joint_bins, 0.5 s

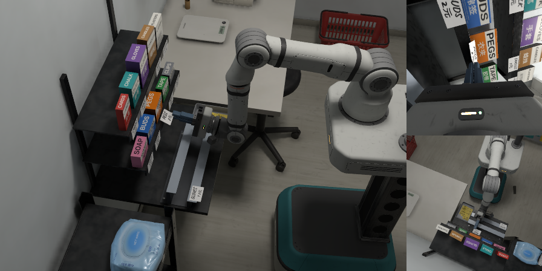R joints -6 71 111 12 -102 98, 693 22 160, 98 -10 18, -19 -12 97, 0. Torso joints 585. Camera 487 1201 1446, 6 -65 -76, -100 -9 0

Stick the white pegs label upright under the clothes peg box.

129 132 118 125 144 102 0 128
